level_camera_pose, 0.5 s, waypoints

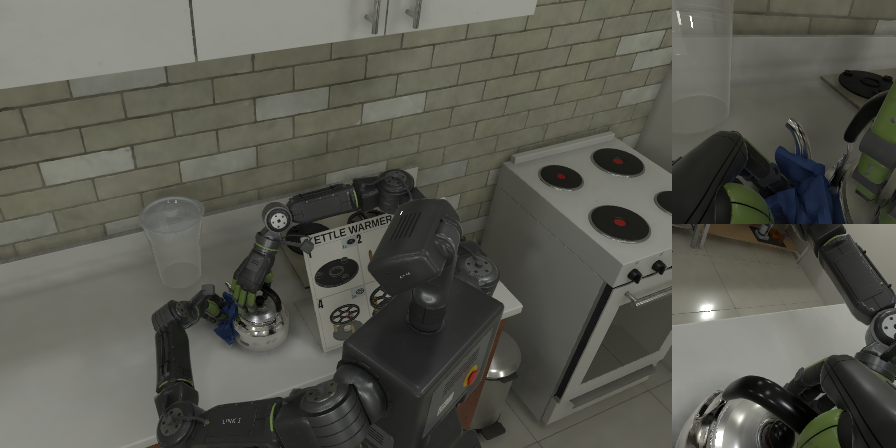R -139 1096 1030, 1 100 5, -53 5 -85, 34, tips 15 24 124, 21 74 125, 4 71 124, -13 71 121, -28 73 110. L -224 1171 1061, 63 74 22, 32 0 -95, 4, tips 12 -35 125, 22 -51 126, 4 -56 127, -13 -47 121, -28 -48 109. Base. Camera 1206, 3 63 78, 100 -5 0
R465774508501600505447505415034t500500500i500500500m500500500r500500500l500500500 L444793515563574522532500405004t500500500i500500500m500500500r500500500l500500500 B500500500

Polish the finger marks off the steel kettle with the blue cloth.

R466777508503600505447506415015t501512497i500494499m500496500r500496500l500496500 L446785505562575524537499407000t506467486i496518492m501510495
